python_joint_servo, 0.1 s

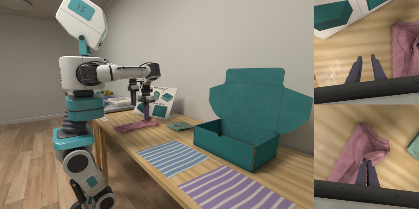R joints 94 9 -107 83 -84 74 48, 464 -3 70, 0 0 -100, 42 -91 0, 3. L joints 111 43 -118 104 -78 74 57, 458 214 132, 0 0 -100, 3 -100 0, 28. Torso joints 371. Base. Camera -98 -1043 405, 52 83 -20, 84 -54 0
right.servo_j([1.634, 0.162, -1.870, 1.454, -1.473, 1.295, 0.839])
right.gripper.move(0.003)
left.servo_j([1.931, 0.753, -2.059, 1.810, -1.367, 1.284, 0.989])
left.gripper.move(0.028)
torso.move(0.371)
base.move(0.000, 0.000, 0.000)

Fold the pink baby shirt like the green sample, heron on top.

right.servo_j([1.633, 0.142, -1.870, 1.437, -1.468, 1.295, 0.972])
right.gripper.move(0.000)
